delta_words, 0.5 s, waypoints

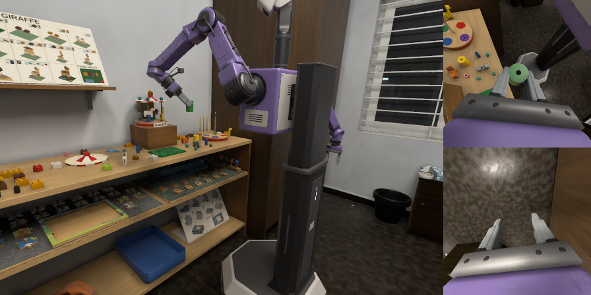R 781 469 1524, 0 100 1, -79 -1 62, 60. L -163 70 1158, 67 71 22, 31 1 -95, 34. Base. Camera 1120, 1 24 97, 100 -3 0

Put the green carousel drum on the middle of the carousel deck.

R left 1 away 1 tipaway 0 L left 3 down 2 away 4 tipaway 0 close 10 B599500500
